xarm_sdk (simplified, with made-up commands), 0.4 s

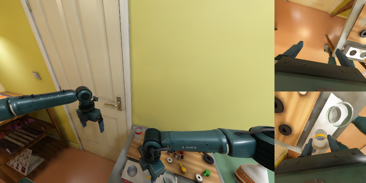R 343 44 89, 0 0 -100, -71 -70 0, 47. L 402 380 191, 1 0 -100, 0 -100 0, 110. Base. Camera 117 28 586, 86 28 -42, 31 -95 0
right.set_servo_cartesian([342.8, 43.8, 89.2, 179.8, -0.1, -45.6])
right.set_gripper_position(366)
left.set_servo_cartesian([402.2, 379.8, 190.8, -179.9, -0.5, 0.2])
left.set_gripper_position(850)
base.move(0.0, 0.0, 0.0)

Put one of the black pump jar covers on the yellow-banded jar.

right.set_servo_cartesian([342.9, 43.7, 89.2, 179.7, -0.4, -45.6])
right.set_gripper_position(474)
left.set_servo_cartesian([402.8, 378.0, 190.7, -180.0, -0.6, 0.2])
base.move(-0.2, 0.0, 0.0)
